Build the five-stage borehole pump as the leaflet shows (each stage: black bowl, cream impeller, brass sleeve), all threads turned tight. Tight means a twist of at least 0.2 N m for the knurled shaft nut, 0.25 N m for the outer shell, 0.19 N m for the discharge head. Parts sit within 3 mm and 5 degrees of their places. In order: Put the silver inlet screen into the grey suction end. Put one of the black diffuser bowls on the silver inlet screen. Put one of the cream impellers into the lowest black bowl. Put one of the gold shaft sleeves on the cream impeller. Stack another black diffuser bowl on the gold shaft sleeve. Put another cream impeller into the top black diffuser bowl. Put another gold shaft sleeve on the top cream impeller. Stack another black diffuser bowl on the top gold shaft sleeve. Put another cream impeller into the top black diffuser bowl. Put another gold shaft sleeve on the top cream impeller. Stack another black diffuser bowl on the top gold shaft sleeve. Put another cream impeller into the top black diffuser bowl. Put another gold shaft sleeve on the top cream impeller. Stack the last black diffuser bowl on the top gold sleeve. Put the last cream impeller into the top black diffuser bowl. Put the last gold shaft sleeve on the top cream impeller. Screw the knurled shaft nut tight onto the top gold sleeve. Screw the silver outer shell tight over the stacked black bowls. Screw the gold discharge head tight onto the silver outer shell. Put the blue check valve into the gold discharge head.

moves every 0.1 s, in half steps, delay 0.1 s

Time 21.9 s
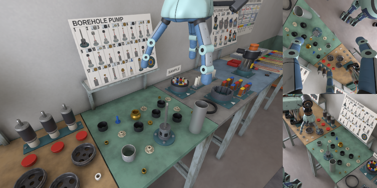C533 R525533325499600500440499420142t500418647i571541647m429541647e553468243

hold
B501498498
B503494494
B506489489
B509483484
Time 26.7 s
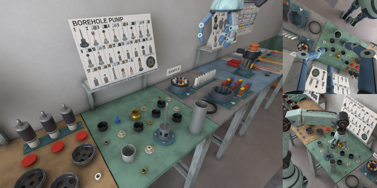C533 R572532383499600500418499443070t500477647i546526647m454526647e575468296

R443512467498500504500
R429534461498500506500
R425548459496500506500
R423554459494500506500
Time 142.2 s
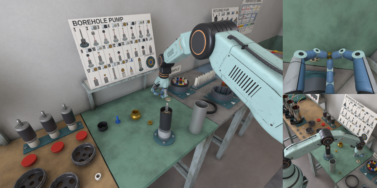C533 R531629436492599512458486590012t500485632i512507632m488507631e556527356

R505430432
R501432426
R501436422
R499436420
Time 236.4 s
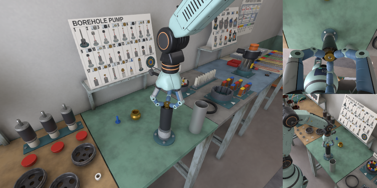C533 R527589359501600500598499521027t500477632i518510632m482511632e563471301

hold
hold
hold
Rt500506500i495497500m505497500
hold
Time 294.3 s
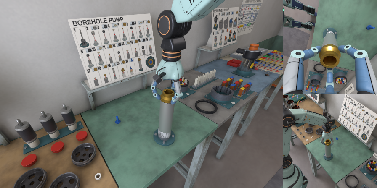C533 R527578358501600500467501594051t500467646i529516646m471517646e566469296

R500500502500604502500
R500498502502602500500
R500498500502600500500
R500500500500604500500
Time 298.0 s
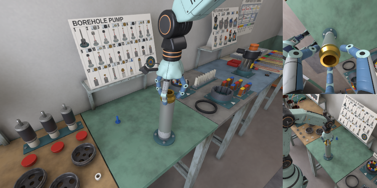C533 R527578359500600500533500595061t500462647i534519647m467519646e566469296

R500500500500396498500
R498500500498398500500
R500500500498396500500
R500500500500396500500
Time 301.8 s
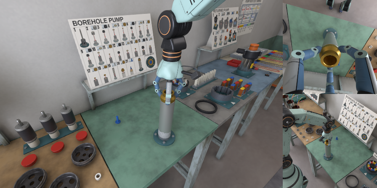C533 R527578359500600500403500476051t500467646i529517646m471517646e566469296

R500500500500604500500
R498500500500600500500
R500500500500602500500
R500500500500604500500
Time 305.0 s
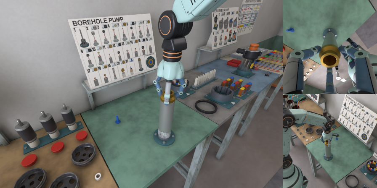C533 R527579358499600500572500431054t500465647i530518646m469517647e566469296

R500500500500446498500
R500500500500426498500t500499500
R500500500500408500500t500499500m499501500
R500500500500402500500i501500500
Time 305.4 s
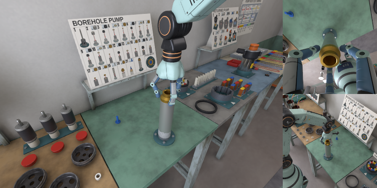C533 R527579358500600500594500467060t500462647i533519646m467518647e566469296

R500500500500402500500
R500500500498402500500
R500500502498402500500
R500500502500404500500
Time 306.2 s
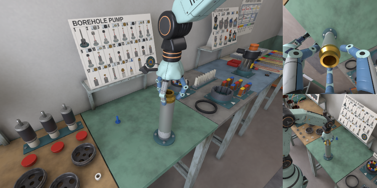C533 R527579358500600500540500592061t500461647i534519646m466519647e566469296

R500500500500402500500
R500500500498402500500
R500500500498400500500
R500500500500400500500
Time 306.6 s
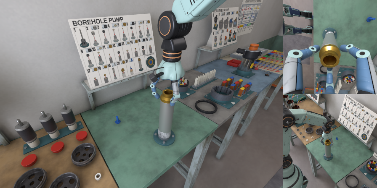C533 R527579358500600500466500594061t500461647i534519646m466519647e566469296

R500500500500408500500
R500500500500442498500
hold
R498500500500498500500
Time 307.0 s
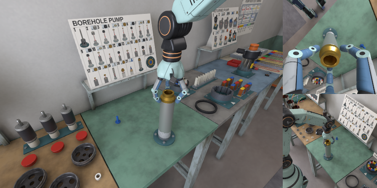C533 R527579359500600500418500557061t500461647i534519646m466519647e566469296

hold
R500500500t500505500i496498500m504498500
R500500500500502500500
R500500500500506500500t500505500i496498500m504498500
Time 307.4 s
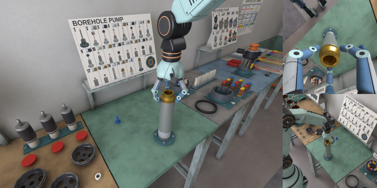C533 R527579359500600500417500556058t500464647i532518646m468518647e566469296

R500500500500514500500t500499500i496498500m504498500
R500500500500526500500t500499500i500501500m501499500
R500500500500540500500t500507498i492496498m508495498
R500500500500556500500t500515496i484491494m516490494
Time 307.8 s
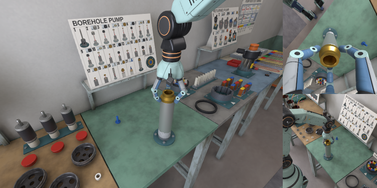C533 R527579359500600500427500568055t500464647i530518647m470518647e566469296

R500500500500576500500t500520493i478487490m522487490
R500500500500592500500t500518494
R500500500502598502500i479488491
R500498500502598502500
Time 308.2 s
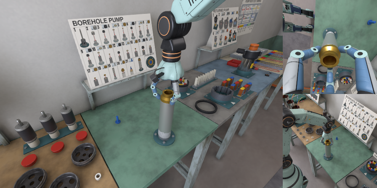C533 R527579359501600499479501598050t500466646i529516646m472517646e566469297

R500498500500598500500
R500500500500598500500
R500498500502600500500
R498498500502598500500i477490491m519485491
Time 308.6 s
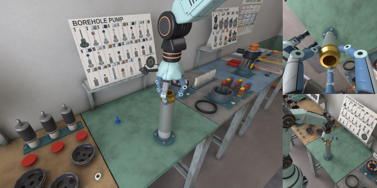C533 R527579358500600499551501586050t500467646i530515646m473518646e566469297

R498498502502600500500
R498498502500594500500i473496491m514478492
R502498498500560500500i473504492m511472491
Rt500517494i474510493m508466491
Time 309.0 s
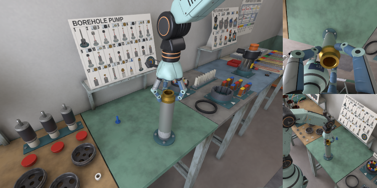C533 R526579359500600499594500535050t500467646i530504645m479529645e566469297

Ri474513493m507464491
hold
R502498496500506500500t500513496i480508495m507473494
R504496496t500504499i494501499m504492499
R504492496t500499500i501500500m499500500
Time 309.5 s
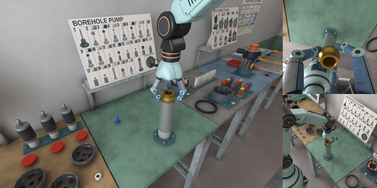C533 R527579359500600499595500532050t500467646i530504645m479529645e566469297

R502476496t500497500i502502500m497501500
R502458498t500496500i503503500m495502500
R498442500500500500500t500492500i508509500m489499501
R488436504500496500500t500494500i505513501m489495501
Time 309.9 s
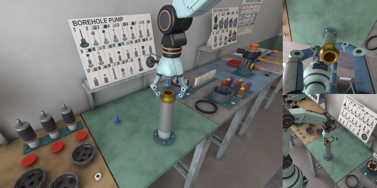C533 R527574359500600500595500530056t500464646i533506645m477530645e567468294

R458456517500488500500i502512501m492494501
R428486531500478500500i499508501m495494500
R415520537500470500500m497496500
R415542537500468500500i499502500
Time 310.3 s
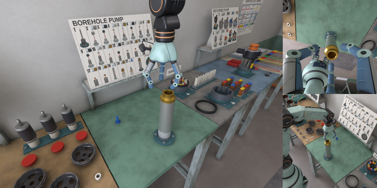C533 R518565362500600500592500539068t500458646i537519646m466524646e565469296

R421550533500466500500
R425554533500464500500
R428558531500462502500
R432558527502464502500
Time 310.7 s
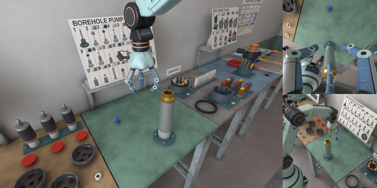C533 R500575370501600499579500561068t500458646i536521646m464522646e552478309

R436562527502464502500
R438562527500464502500
R436568527500464502500
R436572527502464502500
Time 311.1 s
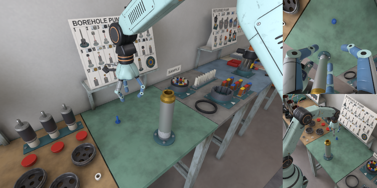C533 R486588376501600499559500581068t500458646i536521646m464522646e540489319

R440576525502466502500
R444580523500468502500
R456576521500474502500
R466572517502478500500
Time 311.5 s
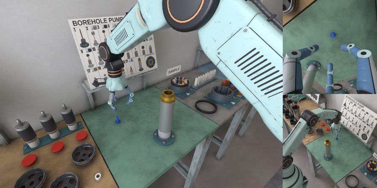C533 R473605381500600499537501593068t500458646i536521646m464522646e529504327

R478554508502488500500
R490538504500496502500
R496522502500498502500
R500508500
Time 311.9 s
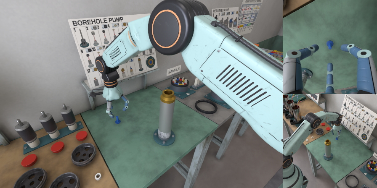C533 R467617384500600499527500596068t500458646i536521646m464522646e524514331

hold
hold
hold
R500522502t500512500i490494500m510494500
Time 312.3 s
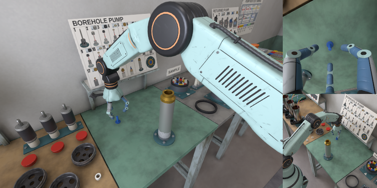C533 R467618384500600500526500597068t500458646i536521646m464522646e523515331

R500544502
R500544502t500512500i490494500m510494500
R500532500t500512500i490494500m510494500
R500516500t500502499i497499499m503498499
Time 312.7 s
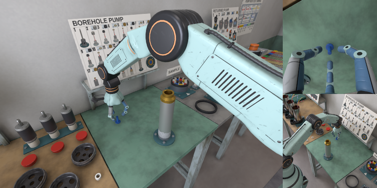C533 R467625384500600499526501596046t500470646i527515646m473516646e522518332

Rt500511496i485492494m514491494
R500500500t500504500i496498500m504497500
Rt500502502i499499502m501499502
Rt500498501i501501501m498501501
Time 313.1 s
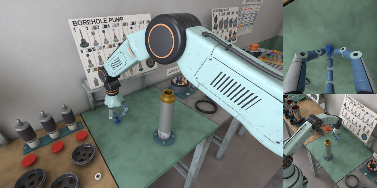C533 R468627384500600500526500596023t500480645i517510645m483510645e522520333

Rt500505498i493496497m506496497
Rt500505500i497498500m503498500
Rt500502501i499499502m501500502
Rt500501501i500500502m500500502
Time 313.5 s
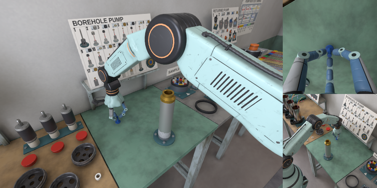C533 R468627384500600500526500596018t500482645i514508644m485508644e522520333

Rt500504501i498499501m502499501
Ri496498500m504498500
Rt500504500i496498500m504498500
Rt500506500i496497500m504497500
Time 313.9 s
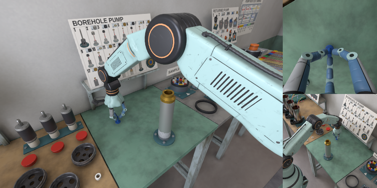C533 R468627384500600500526500596012t500486647i512507647m487508647e522520333

Ri496497500m504497500
Rt500501500i498499500m500499500
Rt500503497i495497497m505497497
Rt500507496i491495495m509495495
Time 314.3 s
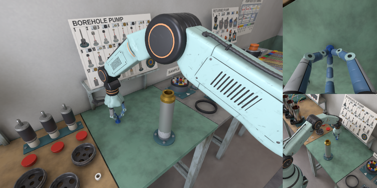C533 R468627384500600500526500596009t500488647i511506647m488507647e522520333

Rt500508496i490494494m510494494
hold
hold
R500480500m509495495
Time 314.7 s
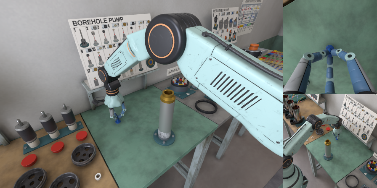C533 R468627384500600500526500596007t500489646i510506646m489506646e522520333

R502458500i491495495
R510436496
R518420492
R530408488
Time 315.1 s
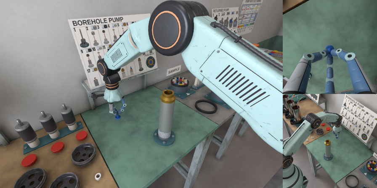C533 R469616383500600500526500596007t500489646i510506646m489506646e524514331

R540406483
R552408477
R560412475
R564414473
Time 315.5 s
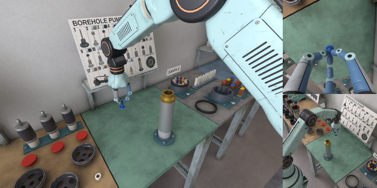C533 R479596379500600500526500597007t500489646i510506646m489506646e533498324

R568418471
R572424469
R576428469
R579430467
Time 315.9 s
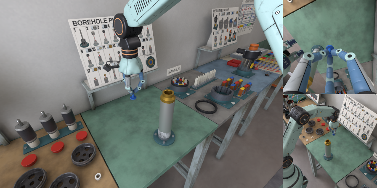C533 R494578373499600500526500597007t500489646i510506646m489506646e546483314

R581432467
R583438465
R585444465
R579454467
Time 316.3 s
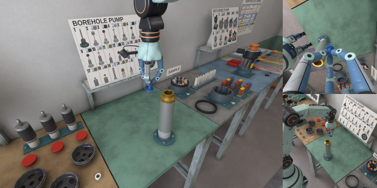C533 R512564365499600500526500597007t500489646i510506646m489506646e560472301

R572466471
R552488477
R534504485
R516506494
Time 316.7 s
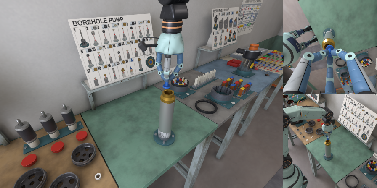C533 R526558359499600500526500597007t500489646i510506646m489506646e570467290

hold
hold
hold
hold
R500514500502500500500
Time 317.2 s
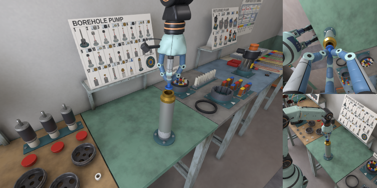C533 R527559359500600500526500597007t500489646i510506646m489506646e571467289

R500528500
R500526500502500502500
R500522500
R500520498
